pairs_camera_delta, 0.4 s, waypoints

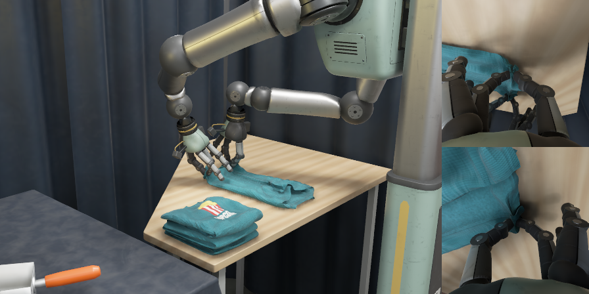R 34 48 1804, -9 92 38, -56 -36 75, 0, tips 0 -11 144, 23 82 143, 0 7 146, -23 83 143. L -52 73 1722, 30 83 46, -77 -7 64, 0, tips 0 4 144, 23 -85 142, 0 -14 146, -23 -85 142. Base. Camera 1353, 1 -96 -29

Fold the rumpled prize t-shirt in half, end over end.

R: position x=+6 y=-12 z=-9 rotation rx=+0.0 ry=+0.0 rz=-0.1 grip=-1 thumb thumb_x=+0 thumb_y=+25 thumb_z=-15 index index_x=+0 index_y=-5 index_z=+2 middle middle_x=+0 middle_y=-38 middle_z=-28 ring ring_x=+0 ring_y=-5 ring_z=+2 | L: position x=+6 y=-13 z=-9 rotation rx=+0.0 ry=+0.1 rz=-0.1 grip=-1 thumb thumb_x=+0 thumb_y=-11 thumb_z=-6 index index_x=+0 index_y=+8 index_z=+4 middle middle_x=+0 middle_y=+20 middle_z=-9 ring ring_x=+0 ring_y=+5 ring_z=+3 | base forward=+0 left=+0 turn_left=+0.0
